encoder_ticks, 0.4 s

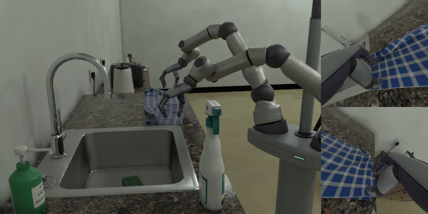R joints 75 11 86 31 28 -51, 174 -780 953, 7 -7 -99, 65 -75 10, 48, tips 17 19 136, 25 84 138, 6 84 138, -15 84 134. L joints -57 64 69 -56 37 68, 506 -326 952, 9 -4 -99, -90 42 -10, 48, tips 17 -19 137, 25 -84 138, 6 -84 138, -15 -85 134. Camera 1336 766 1387, -55 -78 -28, -81 58 -3
2900,2169,3031,2398,2370,1471,48,17,19,136,25,84,138,6,84,138,-15,84,134,1402,2771,2835,1409,2474,2822,48,17,-19,137,25,-84,138,6,-84,138,-15,-85,134

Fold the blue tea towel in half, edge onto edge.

2915,2187,3044,2461,2349,1399,48,17,19,136,25,84,138,5,84,138,-15,85,134,1409,2776,2881,1344,2447,2896,48,17,-19,137,25,-84,138,5,-84,138,-14,-85,134
